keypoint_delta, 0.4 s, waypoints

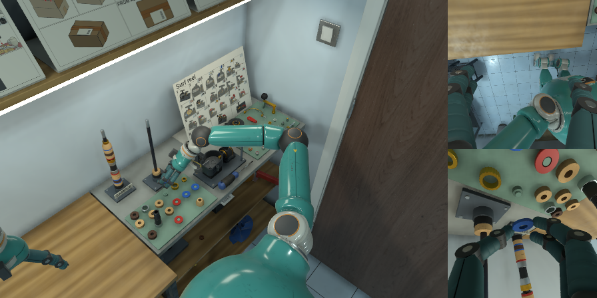R -208 968 834, -61 78 -13, -1 -17 -99, 23, tips 0 -20 145, 12 22 147, -12 18 146. L -376 662 297, 0 100 0, 77 0 64, 126, tips 0 75 145, 12 -74 147, -12 -74 147. Base. Camera 1058, 1 70 72, 100 -1 0

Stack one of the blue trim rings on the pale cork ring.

R507353520500497503494502533t500504499i500495498m500500500 L500500500
